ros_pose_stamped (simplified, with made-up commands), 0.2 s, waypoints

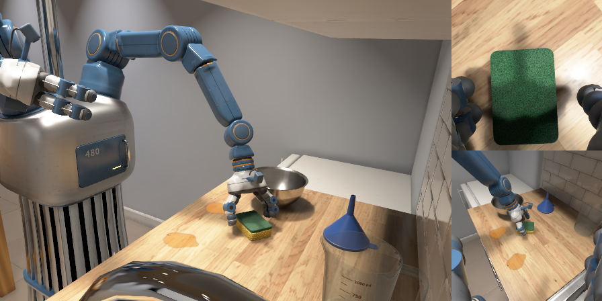R 441 -257 1281, 52 79 -32, 83 -56 -3, 115, tips 0 -72 116, 15 70 117, -15 70 117. L 648 74 957, 37 -26 -89, -58 -82 0, 92, tips 0 58 116, 15 -57 118, -15 -57 118. Camera 939 -617 1366, -46 84 -30, 87 49 4
right_pose: {position: {x: 0.4414, y: -0.2574, z: 1.2812}, orientation: {x: -0.721, y: -0.375, z: -0.509, w: 0.284}}
right_gripper: {position: 0.1146}
right_thumb: {thumb_x: 0.0000, thumb_y: -0.0716, thumb_z: 0.1158}
right_index: {index_x: 0.0153, index_y: 0.0704, index_z: 0.1174}
right_middle: {middle_x: -0.0153, middle_y: 0.0704, middle_z: 0.1174}
left_pose: {position: {x: 0.6479, y: 0.0744, z: 0.9574}, orientation: {x: 0.927, y: -0.295, z: 0.222, w: 0.072}}
left_gripper: {position: 0.0924}
left_thumb: {thumb_x: 0.0000, thumb_y: 0.0584, thumb_z: 0.1160}
left_index: {index_x: 0.0152, index_y: -0.0566, index_z: 0.1176}
left_middle: {middle_x: -0.0152, middle_y: -0.0566, middle_z: 0.1176}

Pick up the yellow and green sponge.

right_pose: {position: {x: 0.4415, y: -0.2573, z: 1.2812}, orientation: {x: -0.720, y: -0.376, z: -0.509, w: 0.284}}
left_pose: {position: {x: 0.6502, y: 0.0756, z: 0.9429}, orientation: {x: 0.927, y: -0.294, z: 0.223, w: 0.072}}
left_thumb: {thumb_x: 0.0000, thumb_y: 0.0582, thumb_z: 0.1157}
left_index: {index_x: 0.0152, index_y: -0.0567, index_z: 0.1176}
left_middle: {middle_x: -0.0152, middle_y: -0.0567, middle_z: 0.1176}
